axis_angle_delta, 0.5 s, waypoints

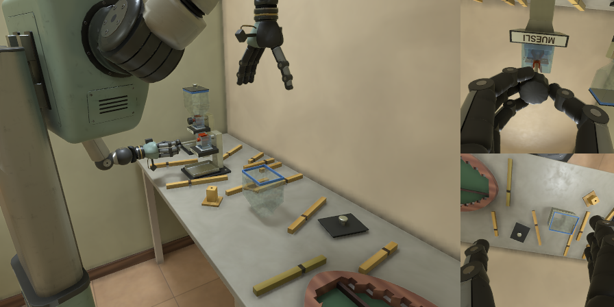R 453 -173 1301, 0 0 -100, 0 100 0, 126, tips 0 -75 145, 23 74 147, 0 74 147, -23 74 147. L 540 428 948, 96 -29 2, 30 96 -1, 33, tips 0 22 144, 23 -13 144, 0 -28 147, -23 -17 146. Base. Camera -201 -725 1441, 63 68 -38, 72 -69 -4

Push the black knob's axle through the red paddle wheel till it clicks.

right position: 0.0 0.0 0.0; rotation: 0.58 -0.82 0.01 0.1
left position: 1.2 -0.3 0.0; rotation: 0.94 0.06 -0.32 0.1; gripper: 1.8; thumb: 0.0 -1.9 -0.7; index: 0.0 0.3 -0.1; middle: 0.0 2.2 -0.7; ring: 0.0 0.6 -0.2
base: 0.0 0.0 0.0
